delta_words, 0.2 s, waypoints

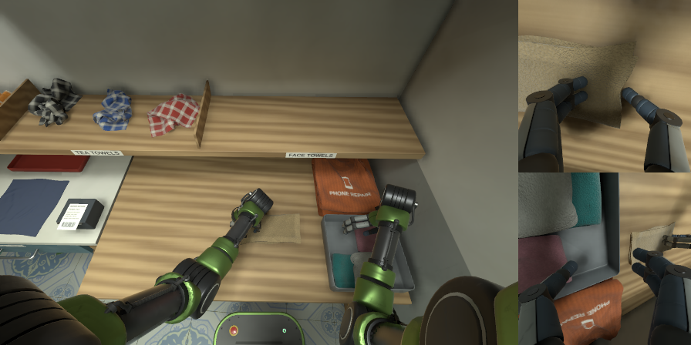R 349 812 322, -44 90 1, -90 -44 1, 79, tips 0 -48 145, 12 47 146, -12 47 146. L -50 949 388, 9 100 0, -100 9 1, 49, tips 0 34 145, 12 -32 147, -12 -32 146. Base. Head 0 54. Camera 968, 0 81 58, 100 0 0

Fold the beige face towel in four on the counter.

R right 0 open 1t500500500i500500500m500500500 L right 5 down 3 near 1 tipright 1 close 9t500496500i500505500m500505500 B500500500 E500500
